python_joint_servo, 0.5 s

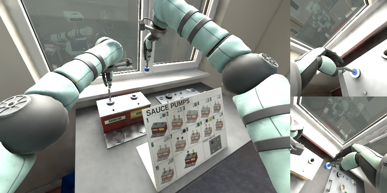R joints 119 47 -67 49 112 -100 57, 689 -182 372, 0 1 -100, 100 5 0, 1, tips 13 33 104, 20 47 105, 5 46 105. L joints 119 6 -67 12 90 -95 82, 713 1 241, 0 -1 -100, -93 -37 0, 10, tips 12 -28 104, 20 -51 105, 6 -51 105. Torso joints 182. Base. Head -16 21. Camera 195 -28 500, 80 -25 -54, -26 -96 5
right.servo_j([2.083, 0.821, -1.162, 0.863, 1.952, -1.751, 1.003])
right.gripper.move(0.001)
right.move_thumb(0.013, 0.033, 0.104)
right.move_index(0.020, 0.047, 0.105)
right.move_middle(0.005, 0.046, 0.105)
left.servo_j([2.073, 0.100, -1.177, 0.213, 1.565, -1.660, 1.436])
left.gripper.move(0.010)
left.move_thumb(0.012, -0.028, 0.104)
left.move_index(0.020, -0.051, 0.105)
left.move_middle(0.006, -0.051, 0.105)
torso.move(0.182)
base.move(0.000, 0.000, 0.000)
head.move(-0.273, 0.372)

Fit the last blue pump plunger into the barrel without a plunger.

right.servo_j([2.079, 0.820, -1.163, 0.865, 1.950, -1.747, 1.002])
right.gripper.move(0.000)
right.move_thumb(0.014, 0.042, 0.101)
right.move_index(0.019, 0.043, 0.103)
right.move_middle(0.005, 0.041, 0.103)
left.servo_j([2.059, 0.085, -1.028, 0.198, 1.418, -1.674, 1.436])
left.gripper.move(0.000)
left.move_thumb(0.013, -0.035, 0.104)
left.move_index(0.020, -0.042, 0.105)
left.move_middle(0.006, -0.042, 0.105)
torso.move(0.183)
